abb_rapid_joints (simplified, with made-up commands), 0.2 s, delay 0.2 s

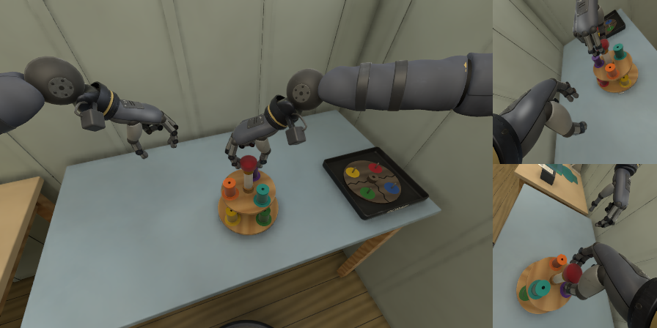R joints 108 30 -113 100 120 -40 -28, 496 -5 227, 0 0 -100, 11 99 0, 37, tips 15 20 124, 24 72 125, 6 72 125, -10 41 58, -21 40 52. L joints 92 64 -86 109 97 -59 -7, 515 214 262, 0 0 -100, -61 79 0, 54, tips 15 -12 124, 24 -81 126, 6 -81 126, -10 -40 66, -22 -39 60. Torso joints 720. Base. Head 0 48. Camera 129 0 630, 67 0 -74, 0 -100 0
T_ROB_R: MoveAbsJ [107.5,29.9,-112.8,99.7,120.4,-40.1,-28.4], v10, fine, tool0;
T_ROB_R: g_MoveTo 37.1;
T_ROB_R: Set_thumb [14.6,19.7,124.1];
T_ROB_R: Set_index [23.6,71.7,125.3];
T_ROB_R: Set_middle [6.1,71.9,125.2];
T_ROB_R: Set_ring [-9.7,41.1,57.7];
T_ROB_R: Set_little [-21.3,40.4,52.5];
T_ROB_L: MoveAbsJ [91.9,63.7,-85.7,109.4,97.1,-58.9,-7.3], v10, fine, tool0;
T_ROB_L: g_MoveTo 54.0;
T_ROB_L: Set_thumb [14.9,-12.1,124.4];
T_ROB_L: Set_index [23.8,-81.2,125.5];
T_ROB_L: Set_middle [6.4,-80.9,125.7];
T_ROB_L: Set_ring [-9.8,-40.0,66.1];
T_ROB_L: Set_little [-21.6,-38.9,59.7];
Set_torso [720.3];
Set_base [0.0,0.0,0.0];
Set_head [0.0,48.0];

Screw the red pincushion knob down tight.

T_ROB_R: MoveAbsJ [126.6,20.7,-135.4,109.6,103.9,-17.7,19.1], v500, fine, tool0;
T_ROB_R: g_MoveTo 22.4;
T_ROB_R: Set_thumb [15.6,40.7,119.1];
T_ROB_R: Set_index [22.1,60.1,122.6];
T_ROB_R: Set_middle [6.0,60.5,121.9];
T_ROB_R: Set_ring [-10.7,42.7,55.6];
T_ROB_R: Set_little [-21.7,42.2,50.7];
T_ROB_L: MoveAbsJ [91.8,63.7,-85.7,109.5,96.9,-58.8,-7.2], v10, fine, tool0;
T_ROB_L: g_MoveTo 53.9;
T_ROB_L: Set_thumb [15.0,-12.1,124.4];
T_ROB_L: Set_index [23.8,-81.4,125.5];
T_ROB_L: Set_middle [6.3,-80.5,125.6];
T_ROB_L: Set_ring [-9.9,-40.2,65.3];
T_ROB_L: Set_little [-21.5,-38.7,59.8];
